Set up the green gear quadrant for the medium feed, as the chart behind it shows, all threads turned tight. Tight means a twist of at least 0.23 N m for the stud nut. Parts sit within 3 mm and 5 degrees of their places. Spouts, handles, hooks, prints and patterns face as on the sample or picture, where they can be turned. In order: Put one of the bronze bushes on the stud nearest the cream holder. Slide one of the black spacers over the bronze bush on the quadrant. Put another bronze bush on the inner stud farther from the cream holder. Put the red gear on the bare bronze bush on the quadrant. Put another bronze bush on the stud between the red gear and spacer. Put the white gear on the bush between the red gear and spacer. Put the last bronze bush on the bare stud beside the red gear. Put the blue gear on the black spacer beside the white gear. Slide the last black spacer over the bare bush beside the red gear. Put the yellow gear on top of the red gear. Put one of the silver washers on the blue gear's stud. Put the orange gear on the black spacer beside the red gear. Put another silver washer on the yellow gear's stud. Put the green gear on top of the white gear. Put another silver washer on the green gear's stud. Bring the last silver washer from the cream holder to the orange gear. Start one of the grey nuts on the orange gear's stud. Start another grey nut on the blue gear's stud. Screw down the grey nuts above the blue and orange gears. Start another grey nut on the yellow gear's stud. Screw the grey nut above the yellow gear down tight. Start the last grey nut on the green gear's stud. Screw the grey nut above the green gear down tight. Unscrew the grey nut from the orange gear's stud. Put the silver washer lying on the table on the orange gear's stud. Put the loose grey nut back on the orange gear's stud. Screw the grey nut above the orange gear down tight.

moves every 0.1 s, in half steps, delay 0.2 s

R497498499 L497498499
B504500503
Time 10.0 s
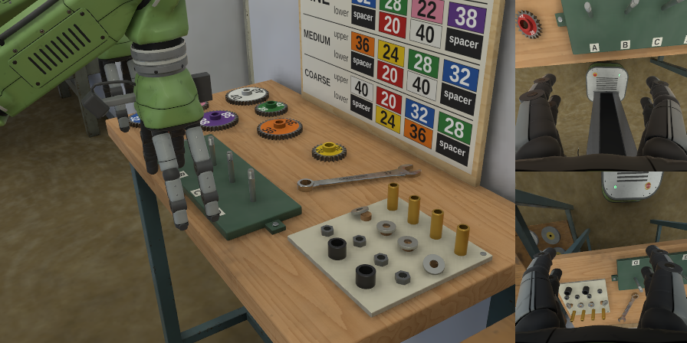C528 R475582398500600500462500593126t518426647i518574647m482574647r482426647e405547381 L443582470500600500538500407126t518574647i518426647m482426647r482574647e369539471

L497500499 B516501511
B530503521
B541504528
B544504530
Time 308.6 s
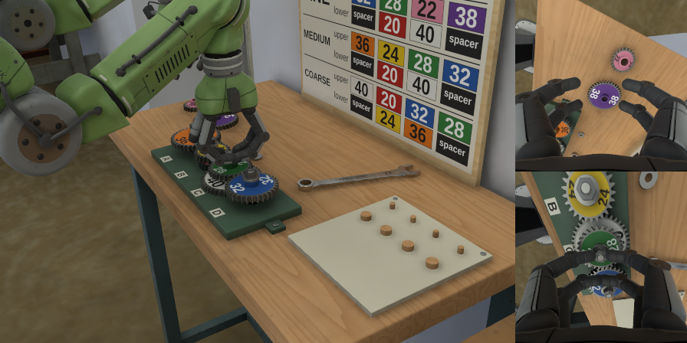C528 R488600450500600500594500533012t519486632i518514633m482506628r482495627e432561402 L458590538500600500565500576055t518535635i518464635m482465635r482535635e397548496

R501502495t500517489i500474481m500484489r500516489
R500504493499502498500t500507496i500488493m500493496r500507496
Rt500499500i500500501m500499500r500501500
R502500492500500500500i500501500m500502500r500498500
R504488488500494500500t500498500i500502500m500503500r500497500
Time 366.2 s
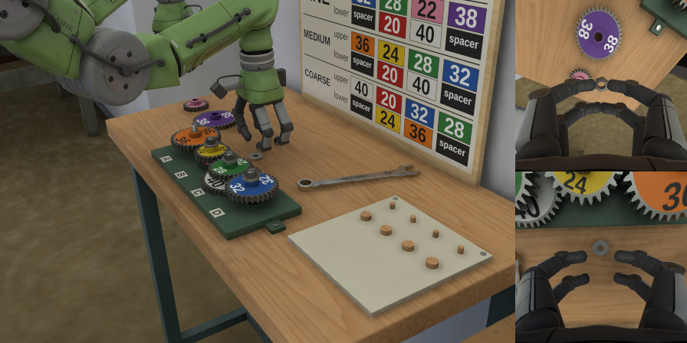C528 R500610485500600500453500588034t519475631i518525631m482526631r482475630e449550426 L458589538500600500440500420013t519515630i518485630m482494630r482506629e398553497

Le499476498
Le499476498
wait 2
R497504499
R497510499
R499518498
R499522498
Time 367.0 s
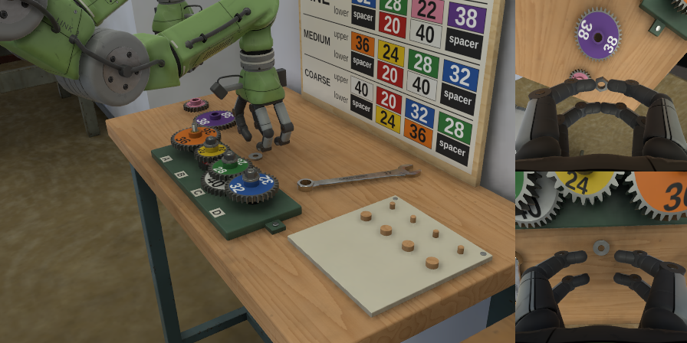C528 R500610485500600500453500588034t519475631i518525631m482526631r482475630e449550426 L458589538500600500440500420013t519515630i518485630m482494630r482506629e398553497

R499522498
R499518498
R499514498
R499510498
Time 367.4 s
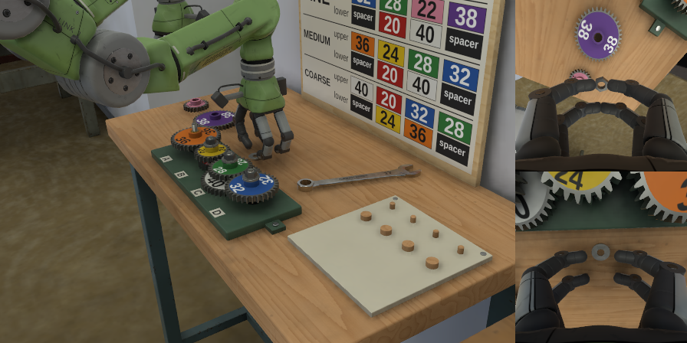C528 R500615485500600500453500588034t519475631i518525631m482526631r482475630e449551426 L458589538500600500440500420013t519515630i518485630m482494630r482506629e398553497

hold
hold
Rt500503500i500497500m500497500r500503500
Rt500505500i500495500m500495500r500505500
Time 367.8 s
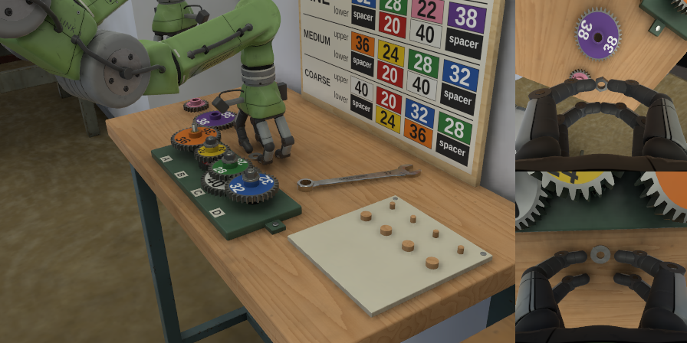C528 R500616485500600500453500588034t519475631i518525631m482526631r482475630e449551426 L458589538500600500440500420013t519515630i518485630m482494630r482506629e398553497

hold
R499500498i500495500m500495500r500505500
Rt500502500i500495500m500495500r500505500
Ri500495500m500495500r500505500
Rt500503500i500495500m500495500r500505500
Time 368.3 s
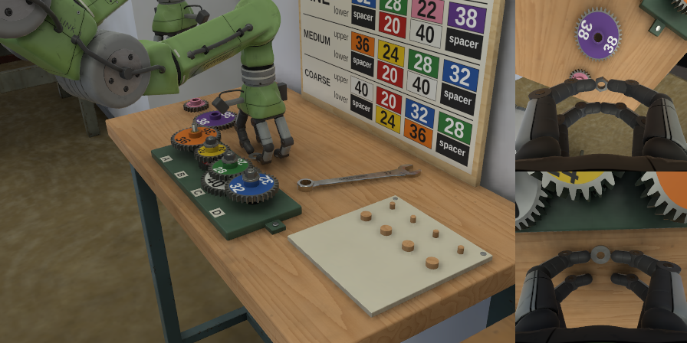C528 R500616485500600500453500588024t519480631i518520630m482520630r482480630e449551426 L458589538500600500440500420013t519515630i518485630m482494630r482506629e398553497

Rt500498500i500501500m500495500r500505500
Ri500501500m500495500r500505500
Rm500495500r500505500
Rm500495500r500505500
